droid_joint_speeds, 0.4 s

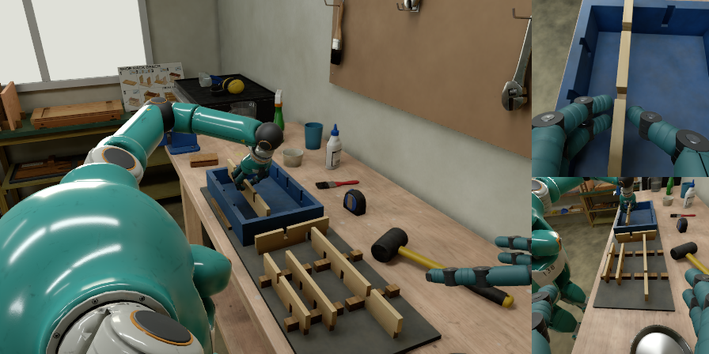R joints 63 59 -8 76 129 -106 40, 461 -241 305, -17 87 -46, 99 13 -11, 126, tips 0 -75 146, 12 74 147, -12 74 147. L joints 71 86 -64 110 -111 108 39, 402 495 103, -7 58 -81, 100 4 -6, 15, tips 0 16 145, 12 -16 146, -12 -16 146. Torso joints 478. Base. Camera 45 -535 637, 34 84 -43, 92 -38 -1

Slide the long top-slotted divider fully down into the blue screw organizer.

[0.00, 0.00, 0.00, 0.00, 0.00, 0.00, 0.00, 0.00, 0.000, 0.000, 0.000, 0.000, 0.000, 0.000, 0.000, 0.000, 0.000, 0.07, 0.20, 0.12, 0.12, 0.13, -0.07, -0.33, 0.36, 0.000, 0.076, 0.002, 0.000, -0.074, 0.002, 0.000, -0.073, 0.002, 0.000, 0.000, 0.000, 0.000]
